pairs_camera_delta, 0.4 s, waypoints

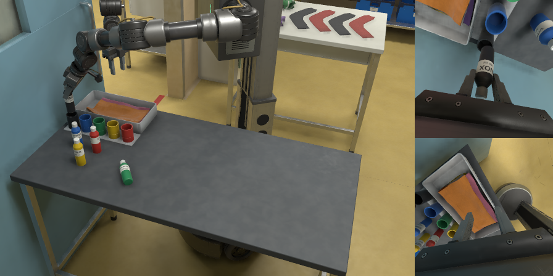R -394 -302 1938, -1 80 61, 62 -47 63, 46. L -574 -184 1816, -50 63 59, -17 60 -78, 34. Base. Camera 1142, 1 -80 -61

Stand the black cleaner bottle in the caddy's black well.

R: position x=+1 y=+0 z=-1 | L: position x=-6 y=+3 z=+15 rotation rx=-0.3 ry=-0.2 rz=+0.2 grip=-3 | base forward=+0 left=+0 turn_left=+0.0
